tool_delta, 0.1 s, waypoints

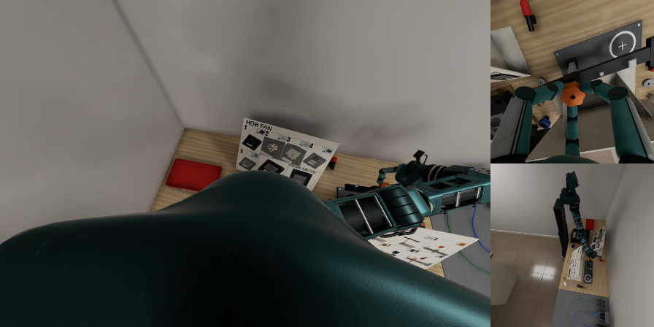R 537 606 175, 0 100 0, 51 0 -86, 33, tips 0 -24 152, 22 12 152, -23 13 152. Base. Camera 1691, 0 91 41, 100 0 0

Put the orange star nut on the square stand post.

R500500511500500499486t500511495i486492494m513493495 B500500501
